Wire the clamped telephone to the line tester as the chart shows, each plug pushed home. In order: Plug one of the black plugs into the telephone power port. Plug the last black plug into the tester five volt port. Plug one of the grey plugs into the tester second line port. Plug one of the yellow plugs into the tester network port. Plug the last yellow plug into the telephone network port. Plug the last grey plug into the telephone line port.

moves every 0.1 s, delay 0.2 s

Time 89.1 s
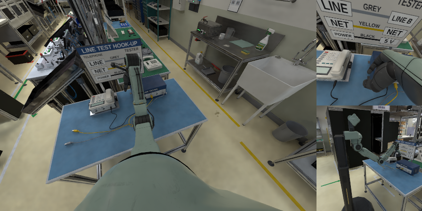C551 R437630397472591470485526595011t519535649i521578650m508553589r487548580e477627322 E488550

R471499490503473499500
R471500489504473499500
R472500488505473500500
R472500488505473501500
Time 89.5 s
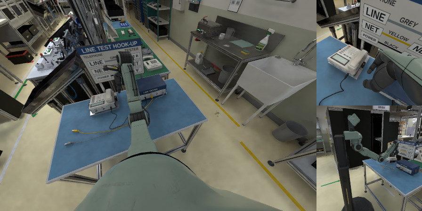C551 R424629392488593466448523582011t519535649i521578650m508553589r487548580e471623324 E488550

R472501487505473501500
R472503486506473502500
R473504486506473503500
R473504486506473503500
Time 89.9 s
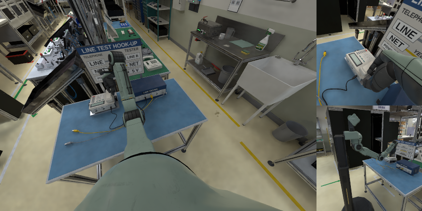C551 R412630386500596472418516555011t519535649i521578650m508553589r487548580e465620323 E488550

R473504485506474504500
R474506484507474505500
R474507484507474506500
R474508484507474506500
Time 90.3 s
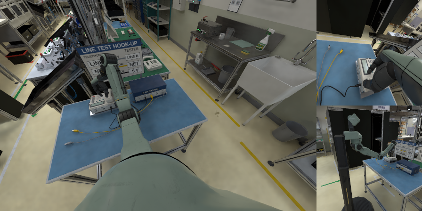C551 R400632380504598483402507518011t519535649i521578650m508553589r487548580e460618322 E488550

R475508483507474507500
R475508482507475508500
R474509482508475509500
R475510482508477508500
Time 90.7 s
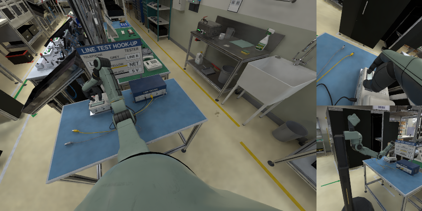C551 R389636373499600495402498478011t519535649i521578650m508553589r487548580e455618320 E488550

R485507489504486505500
R496502496
R501499500
hold
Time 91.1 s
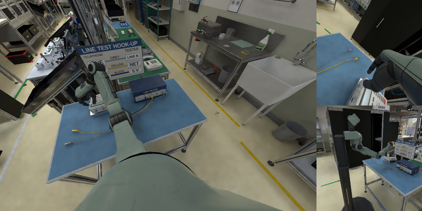C551 R382639368491600501410493456011t519535649i521578650m508553589r487548580e452618318 E488550

hold
hold
R489506491504489505500
R478511482507479510500
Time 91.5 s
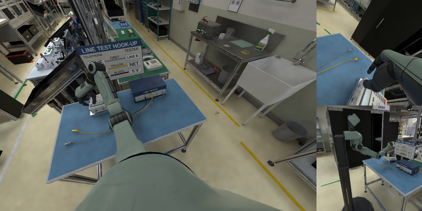C551 R382639368491600501410492457011t519535649i521578650m508553589r487548580e452618318 E488550

R474514478508476511500
R474513478509476512500
R475514477508477513500
R476515476508478514500
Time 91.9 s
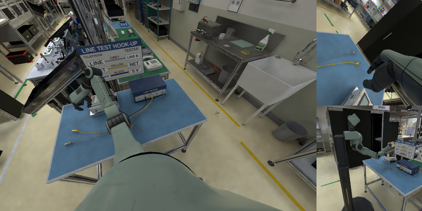C551 R370644360473596507432487428011t519535649i521578650m508553589r487548580e448620314 E488550

R477517474508478515500
R476518473508478516500
R476519473507479516500
R478518474507481516500
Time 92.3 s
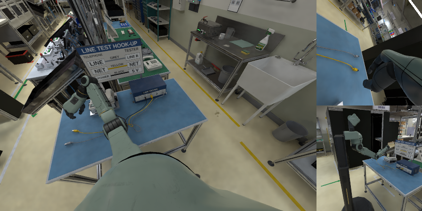C551 R358651348450586505464485408011t519535649i521578650m508553589r487548580e445623309 E488550

R481516478506484514500
R485513482504487511500
R489509486503491508500
R492506491502495505500
